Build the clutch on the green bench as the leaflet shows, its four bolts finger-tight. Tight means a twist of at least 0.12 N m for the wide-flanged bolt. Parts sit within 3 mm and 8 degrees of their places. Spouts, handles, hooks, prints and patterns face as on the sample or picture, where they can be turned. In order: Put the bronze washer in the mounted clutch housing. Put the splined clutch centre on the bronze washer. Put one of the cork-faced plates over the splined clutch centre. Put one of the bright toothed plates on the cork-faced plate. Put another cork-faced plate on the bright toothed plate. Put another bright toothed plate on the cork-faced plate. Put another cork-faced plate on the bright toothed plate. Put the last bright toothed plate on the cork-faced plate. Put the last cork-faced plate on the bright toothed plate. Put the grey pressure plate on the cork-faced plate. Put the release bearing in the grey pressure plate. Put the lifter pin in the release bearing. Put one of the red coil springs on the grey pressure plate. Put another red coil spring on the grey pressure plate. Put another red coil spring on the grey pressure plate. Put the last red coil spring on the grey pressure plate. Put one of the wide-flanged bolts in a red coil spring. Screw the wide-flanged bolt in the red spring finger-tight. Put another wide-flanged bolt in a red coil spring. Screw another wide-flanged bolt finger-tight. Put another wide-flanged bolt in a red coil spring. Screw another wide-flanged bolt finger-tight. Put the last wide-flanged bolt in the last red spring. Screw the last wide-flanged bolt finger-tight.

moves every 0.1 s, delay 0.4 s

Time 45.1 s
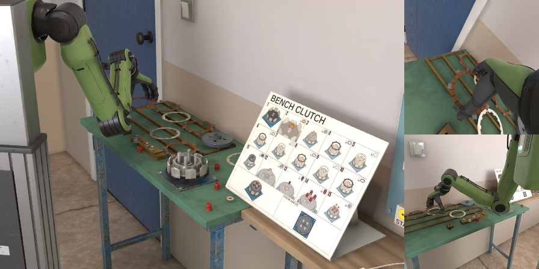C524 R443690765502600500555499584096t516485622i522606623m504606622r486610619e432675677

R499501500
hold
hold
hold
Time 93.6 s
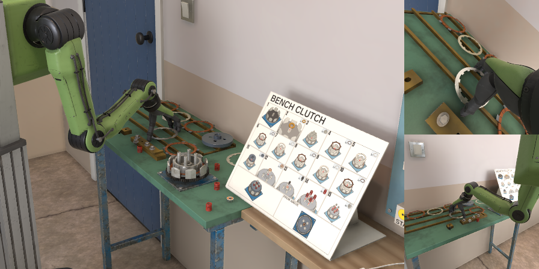C524 R464711735494600497564507577096t512493624i523620615m504621615r485621612e415679657

Rt498499500i500497501m500498501r500497501
Rm500498501r500497501
Rt499501500m500498501r500497501
Ri499499501m500498501r500497501
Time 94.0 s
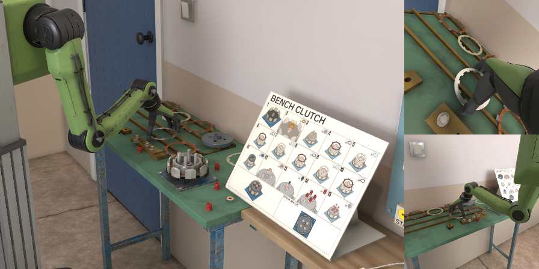C524 R464711735494600497564507577096t513494624i523617616m504618616r486617614e415679657

R500498500r500497501
R500496500m499498501r500497501
R500492500t499499500i499498501r501497501
R500490500i500497501r501497501
R500490500t500500499i500497501m500499500r500497501
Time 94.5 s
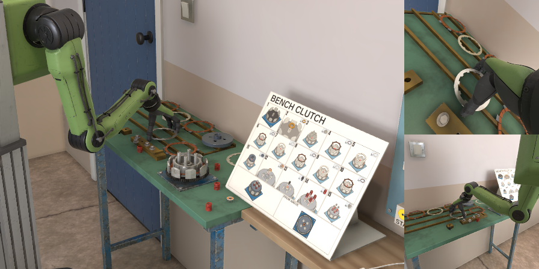C524 R464711735494600497564506577096t511493624i523615617m504615618r486612615e415679657

R500492500t502500500i500497501r500497501
Ri500498501r500497501
R500499500i500498501r500497501
Ri500498501r500497501
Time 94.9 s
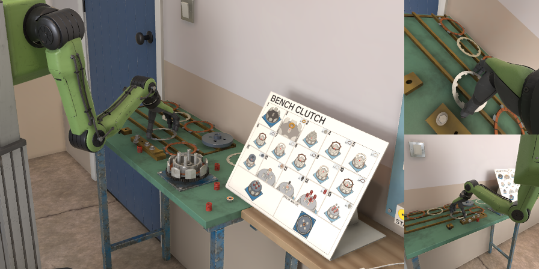C524 R464708735494600497564506577096t510492624i522612618m503614618r486609617e415679658

Ri500498501r500497501
Rt503487494i499506500m501503502r501509499
R501499502501500499500
R502498503503499497500r501510498
R503498503503498496500
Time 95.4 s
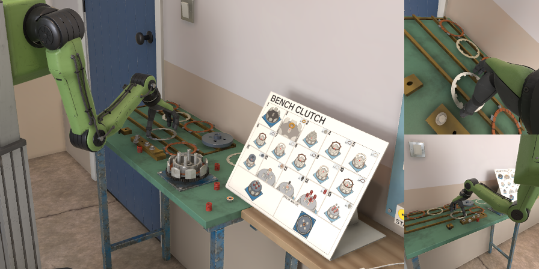C524 R464706735494600497564506577096t512492624i522609619m503613618r486604618e416679658

R503499502503498496500
R502499502
Rt500499500
hold
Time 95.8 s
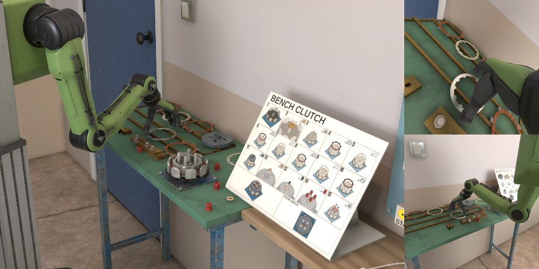C524 R464706736496600499563503577096t515480618i521615619m504616620r487614617e415679658

hold
R500503500
R500507500500501501500
R499511500
R500511500500501501500
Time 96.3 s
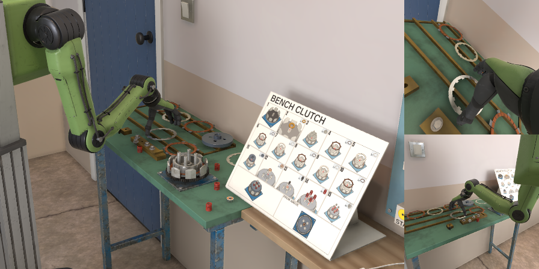C524 R465706737499600501562500578096t515479618i521615619m504616620r487615616e415679657

R500510500
R500507500
R500504500
hold
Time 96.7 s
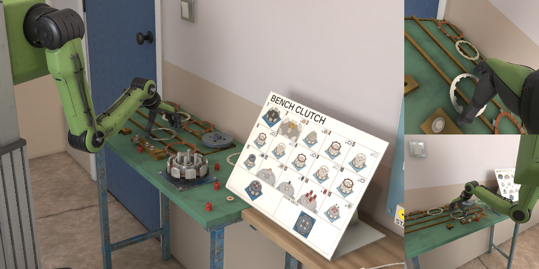C524 R465709737498600501563500578096t515478618i521615619m504616620r487615616e415679656

hold
hold
Rt499502501
Rt500505503
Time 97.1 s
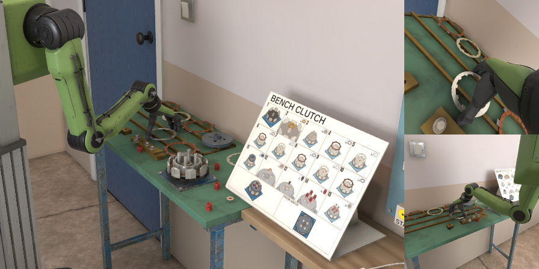C524 R465711737497600501563501577096t515478618i521615619m504616620r487615616e414679656

hold
Rt501505503
Rt500505502
Rt499506502
Rt499507503
Rt500507502
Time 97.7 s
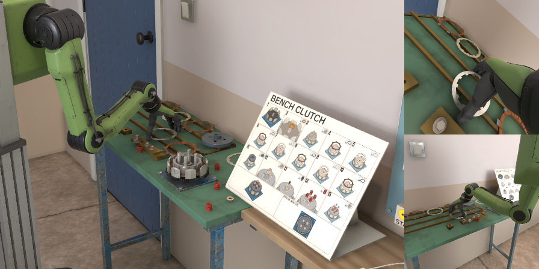C524 R465711737498600501563501577096t515482621i521615619m504616620r487615616e414679656

Rt499508502
hold
hold
Rt500504501
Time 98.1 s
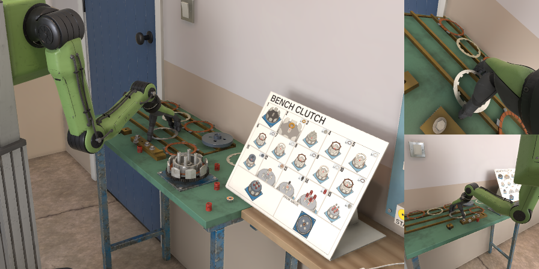C524 R465711737498600501563501577096t514489623i521615619m504616620r487615616e414679656

Ri501499501m500499501r499499501
Ri501497502m500497501r499497501
hold
Ri500497501m500497501r499497501
Rm499497501r500497501
Ri499499500r500497501
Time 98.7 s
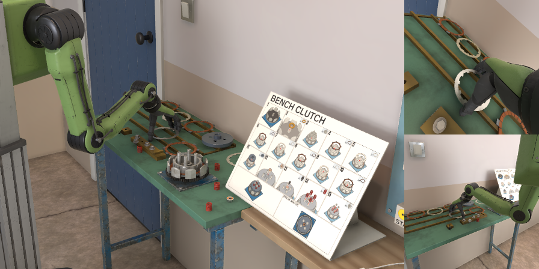C524 R465711737497600501563501577096t514493624i522616619m504616621r487615617e415679656

Rr500497501
Rm500498500r500497501
Rr500497501
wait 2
R500499500
R500497500
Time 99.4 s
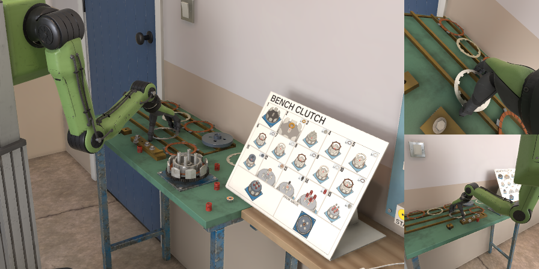C524 R465711737497600501563501577096t514493624i521614620m503613621r486610619e414679656

R500493500
R500490500
R500489500501501500500
R500491500
R500494500500500500500
hold
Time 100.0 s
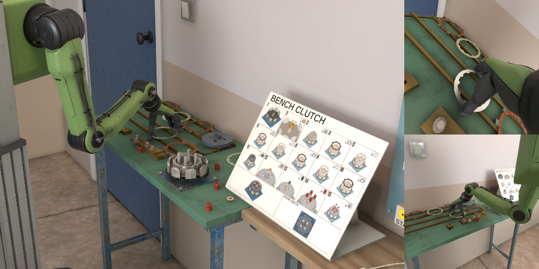C524 R465710737497600501563501577096t514493624i521614620m503613621r486610619e415679656

hold
hold
R500496500
R500492500
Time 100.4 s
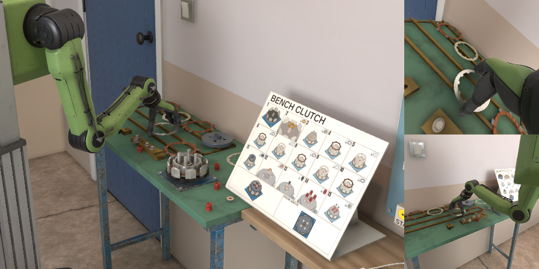C524 R465706737497600502564500577096t514493624i521614620m503613621r486610619e415679657

R500488501
R499483501
R496473502500499500500
R492466505499496500500
R485469510499492500500
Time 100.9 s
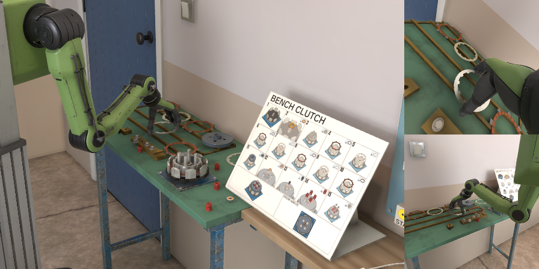C524 R465705737497600502564501577096t514493624i521614620m503613621r486610619e415679657

R479478513499489501500
R481489512499490501500
R487496508500493500500
R494499504
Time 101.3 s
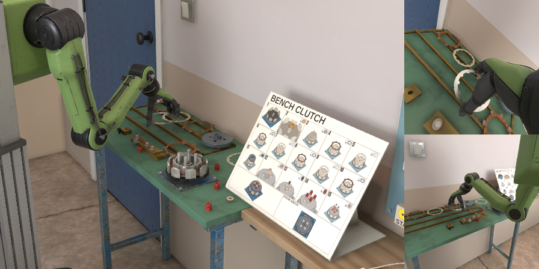C524 R464695738497600501562501578096t514493624i521614620m503613621r486609619e417678661

hold
R499500501
hold
hold
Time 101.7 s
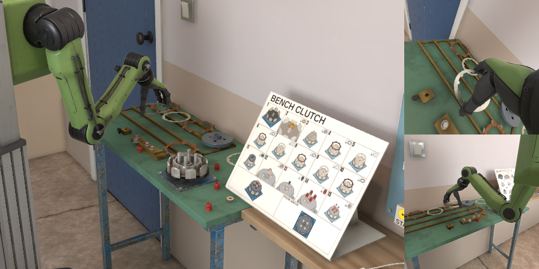C524 R456689742497600500551502586096t514493624i521614620m503613621r486609619e413677669

hold
hold
R500500499
hold
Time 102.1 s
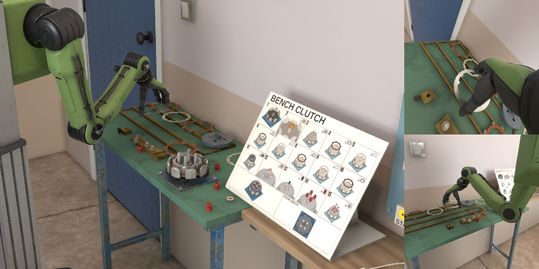C524 R456689743497600500550501586096t514493624i521614620m503613621r486609619e412677669

R500500500
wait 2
B500500497
B500500489
B500500477
R500500499 B500500464
B500500453
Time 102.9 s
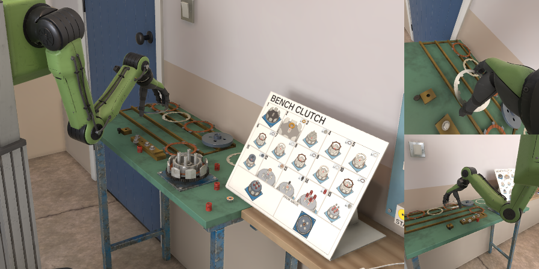C524 R456689742497600500551501586096t514493624i521614620m503613621r486609619e412677669

B500500443
R500499499 B500500435
B500500428
B500500424
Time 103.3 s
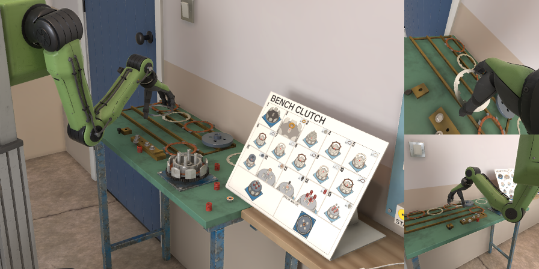C524 R462689735497600500557501582096t514493624i521614620m503613621r486609619e413677666

B500500421
R500500500 B500500421
B500500422
B500500425
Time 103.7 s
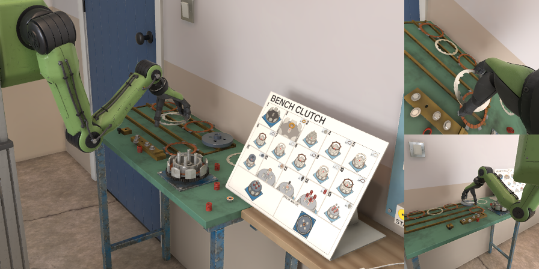C524 R476689713497600501572501569096t514493624i521614620m503613621r486609619e413677655

B500500430
B500500438
B500500446
B500500456
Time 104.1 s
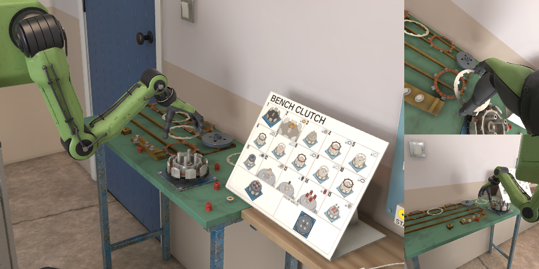C524 R485689685497600502586501551096t514493624i521614620m503613621r486609619e412677643

B500500467
B500500480
R500500501 B500500492
hold
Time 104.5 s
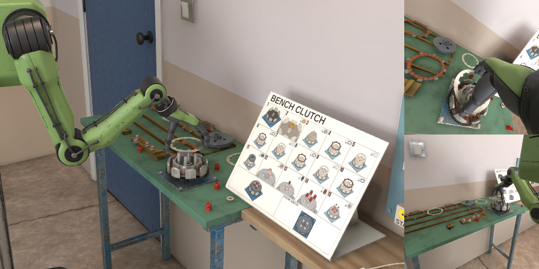C524 R488689662498600502594501535096t514493624i521614620m503613621r486609619e408677633

hold
hold
hold
R500502503500499500500
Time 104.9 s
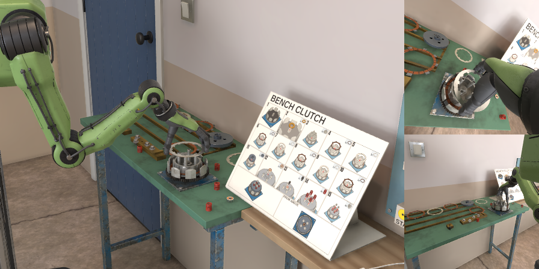C524 R488689656498600502595501530096t514493624i521614620m503613621r486609619e407677630

R500505505500498500500
R500509506500497500500
R500510505
R500511503500499500500
R500510501
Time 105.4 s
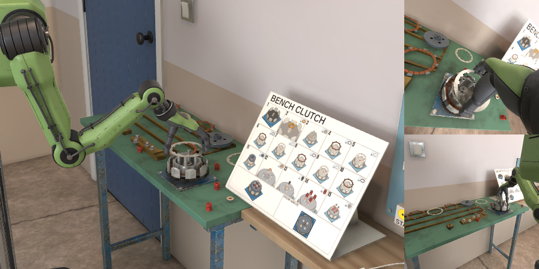C524 R489689656498600502595501531096t514493624i521614620m503613621r486609619e406677631

R500508501
R500507500
R500504500
hold
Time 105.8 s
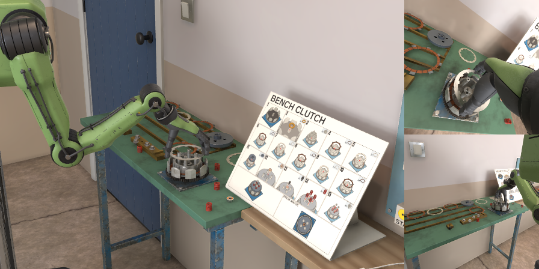C524 R489693658498600502594502533096t514493624i521614620m503613621r486609619e405677632

hold
Rt499494498i501501499m500503499r499503499
hold
Rt499493498m500503499r499503499
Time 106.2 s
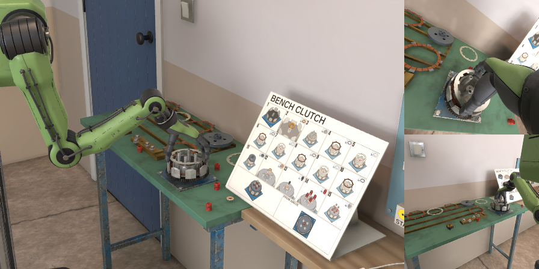C524 R489696658498600502594502533096t514493624i521614620m503613621r486609619e403678631

Ri500503499m501502500r500503499
Ri500499501m501499501r501502500
Rt499499499i500499501m501499501r501500500
Rr501500501
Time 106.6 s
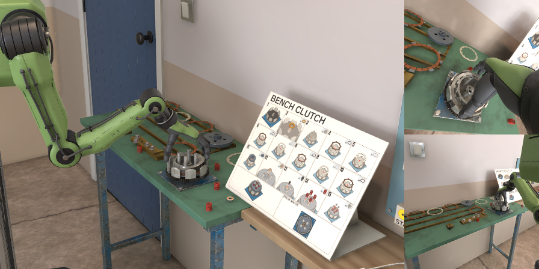C524 R489696658498600502594501533096t514488623i522615619m503615620r485612618e403678631

Rt499500500i500499501m500499501
Rt500502501
Ri501500500r500501500
Rt501500500i501502499
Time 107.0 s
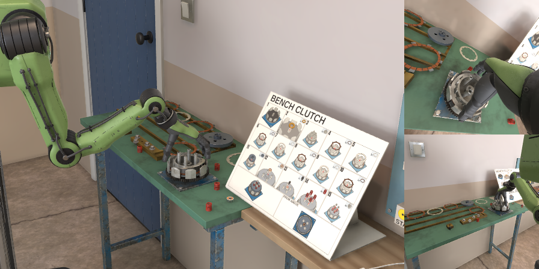C524 R489696658498600502594501533096t513484621i522615619m504615621r486614618e403678631

Rr500502499
R500499500t502505502i498491504m500493503r502492503
R500495500t502512502i498483506m500485503r502484504
R500490500500500499500t501512502i499484505m500486502
R503481498501501496500i500491502m500489501r500490501
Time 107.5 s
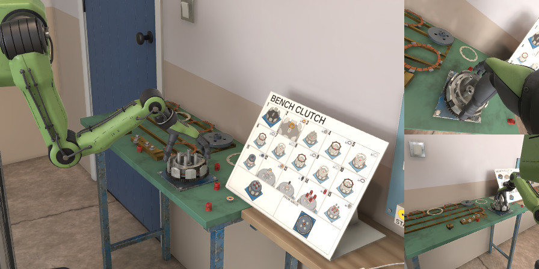C524 R489696658498600502594501533096t513486622i523615620m504614622r486615618e403678631

R509474495501502493500t500499500i500491500m500487500r500488500
R522477489502505491500i500487500m500487500r500489500
R533486484502508490500t500498500i500488500m500490500r500489500
R535496484502508490500t500502500i500494500r500495500
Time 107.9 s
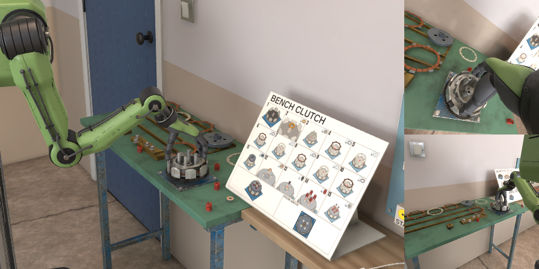C524 R489694658498600502594501533090t515496624i521601625m504601625r488601622e404678632

R530504486501506491500t500510500i500498500r500497500
R518508491501503494500t500512500i500499500m500499500
R508509495500502496500t500502500
R502506498t501509501i500493500m500496500
